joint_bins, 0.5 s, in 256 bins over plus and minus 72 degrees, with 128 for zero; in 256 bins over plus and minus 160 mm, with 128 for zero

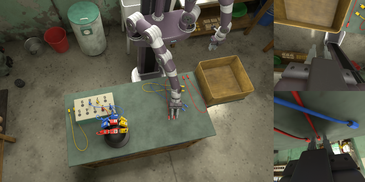R joints -29 83 36 29 -101 28 -47, 612 6 18, 70 -13 -71, 18 98 0, 26. L joints 52 -11 59 111 2 23 -53, 210 374 250, 0 -2 -100, -1 -100 2, 26. Torso joints 852. Base. Camera 974 -369 1446, -40 9 -91, 20 98 1

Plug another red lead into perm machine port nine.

128 128 127 128 128 128 127 0 128 128 128 128 128 128 128 71 128 128 128 128
